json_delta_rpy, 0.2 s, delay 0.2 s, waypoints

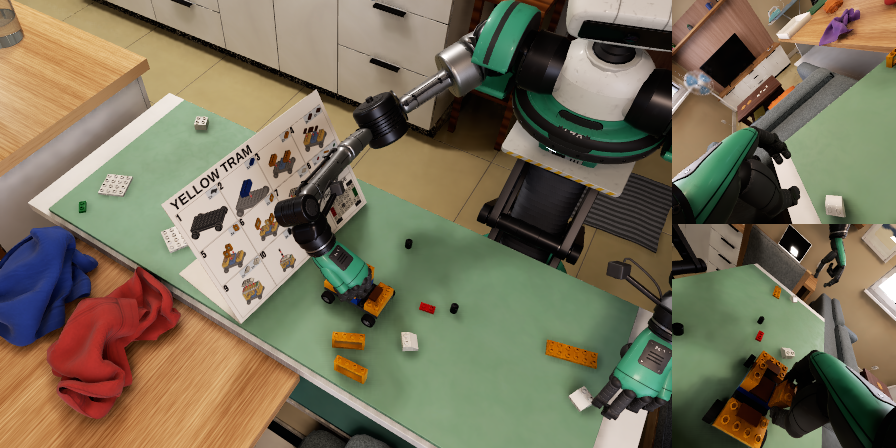R 605 -238 85, -3 -1 -100, 0 100 -1, 15, tips 15 26 124, 15 66 125, 7 45 63, -10 43 56, -22 41 51. L 582 235 163, 0 -1 -100, -100 6 0, 39, tips 15 -20 125, 24 -74 126, 6 -74 126, -10 -40 66, -21 -39 59. Base. Camera 1104 48 1017, -52 -34 -78, -54 84 0

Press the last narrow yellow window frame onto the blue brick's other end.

{"right": {"position": {"x": -1.6, "y": 3.4, "z": -2.1}, "rotation": {"roll": 0.0, "pitch": 0.0, "yaw": 1.4}, "grip": 0.01, "thumb": {"thumb_x": 2.0, "thumb_y": 21.4, "thumb_z": -6.2}, "index": {"index_x": 3.2, "index_y": -20.7, "index_z": -7.0}, "middle": {"middle_x": 0.0, "middle_y": -0.7, "middle_z": -0.2}, "ring": {"ring_x": -0.2, "ring_y": -0.5, "ring_z": -0.5}, "little": {"little_x": 0.6, "little_y": -0.6, "little_z": 0.1}}, "left": {"position": {"x": 0.5, "y": -0.3, "z": -0.2}, "thumb": {"thumb_x": 0.0, "thumb_y": -0.7, "thumb_z": -0.8}, "index": {"index_x": 0.2, "index_y": -0.4, "index_z": -0.4}, "middle": {"middle_x": 0.0, "middle_y": 0.0, "middle_z": -0.7}, "ring": {"ring_x": -0.1, "ring_y": -0.5, "ring_z": -0.9}, "little": {"little_x": 0.2, "little_y": 0.0, "little_z": 0.1}}, "base": {"forward": -0.1, "left": -0.3, "turn_left": 0.0}}
